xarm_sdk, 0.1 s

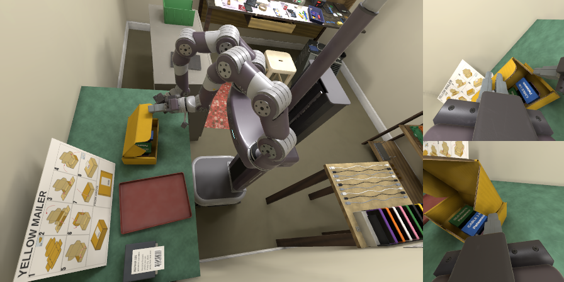R 527 -158 98, 82 47 -34, 51 -86 4, 0. L 492 -80 239, 96 -2 -28, -26 -48 -84, 11. Base. Camera 439 466 946, -24 -46 -85, -97 12 21
right.set_servo_cartesian([526.8, -158.2, 98.3, 173.3, -70.2, 37.0])
right.set_gripper_position(0)
left.set_servo_cartesian([491.8, -79.7, 239.3, -108.6, -28.1, -82.4])
left.set_gripper_position(103)
base.move(0.0, 0.0, 0.0)

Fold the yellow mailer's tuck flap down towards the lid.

right.set_servo_cartesian([530.0, -157.1, 98.2, 173.3, -70.2, 37.1])
right.set_gripper_position(2)
left.set_servo_cartesian([494.3, -78.2, 240.4, -108.7, -28.1, -82.3])
left.set_gripper_position(104)
base.move(0.0, 0.1, 0.0)
